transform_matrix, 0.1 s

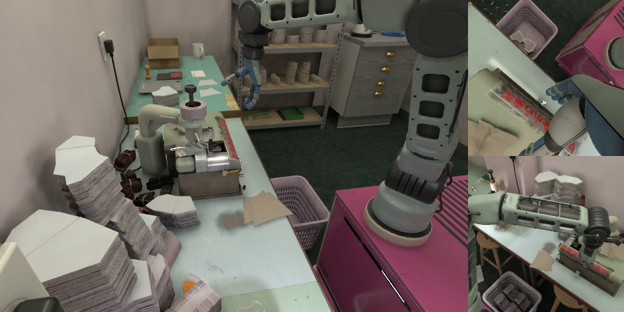R 742 -332 241, 69 1 -72, -72 1 -69, 81, tips 12 -10 103, 18 89 104, 3 90 105, -10 91 102, -23 88 86. Camera 899 455 538, -16 -82 -55, -98 18 1
matrix: 0.002 -0.725 0.689 0.742 -1.000 0.005 0.008 -0.332 -0.009 -0.689 -0.725 0.241; gripper: 0.081; thumb: 0.012 -0.010 0.103; index: 0.018 0.089 0.104; middle: 0.003 0.090 0.105; ring: -0.010 0.091 0.102; little: -0.023 0.088 0.086

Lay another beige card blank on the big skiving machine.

done
